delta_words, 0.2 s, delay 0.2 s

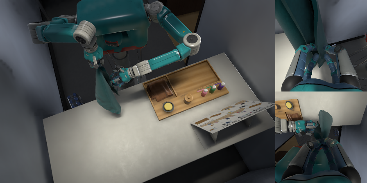R -236 795 537, 1 100 -1, -88 1 47, 3, tips 0 -5 124, 8 0 124, 0 12 125, -8 0 124. L -209 1014 572, -87 48 -6, -39 -62 68, 21, tips 0 17 123, 18 0 124, 0 -18 124, -20 0 123. Base. Camera 1355, -6 90 44, 100 6 0

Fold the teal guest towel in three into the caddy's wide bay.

R right 0 tipaway 0 close 3t500521486i475500482m500471480r526500481 L close 21t500490500i491500500m500509500r508500500 B500500500
